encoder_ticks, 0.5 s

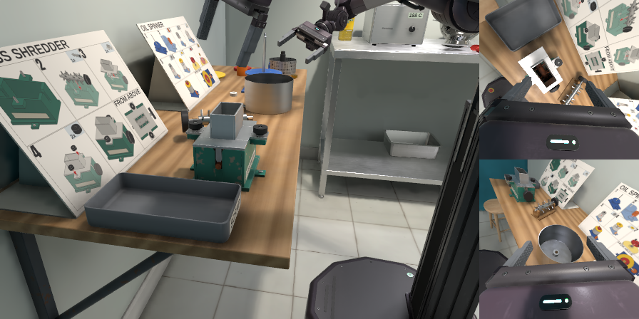R joints -19 32 21 81 -71 15 154, 398 -308 182, 54 74 -41, 84 -42 35, 110. L joints -5 -7 13 118 -41 -92 -94, 463 233 262, 35 1 -94, 81 -50 30, 110. Torso joints 945. Base. Camera 247 871 351, 25 -87 -43, -96 -28 1
1827,2412,2286,2974,1234,2224,3798,110,1988,1963,2200,3394,1579,1006,979,110,945,0,0,2048

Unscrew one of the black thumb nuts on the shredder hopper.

1828,2411,2285,2974,1235,2224,3798,110,1960,1940,2213,3289,1581,915,804,46,945,0,0,2048
